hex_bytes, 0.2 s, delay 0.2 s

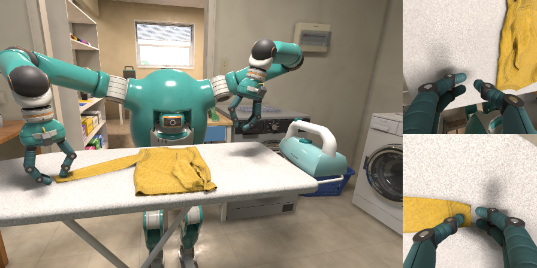R -371 269 526, 5 100 5, -74 7 -67, 18, tips 0 -18 145, 12 17 146, -12 17 146. L 132 170 718, -24 97 -4, -96 -24 -15, 12, tips 0 15 145, 12 -14 146, -12 -14 146. Camera 1165, 1 28 96, 100 -2 0

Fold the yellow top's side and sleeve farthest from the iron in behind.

8027ED805800800800F158008198008007E87FF8007E87FF800800800800800800E73800800800800800800800800800
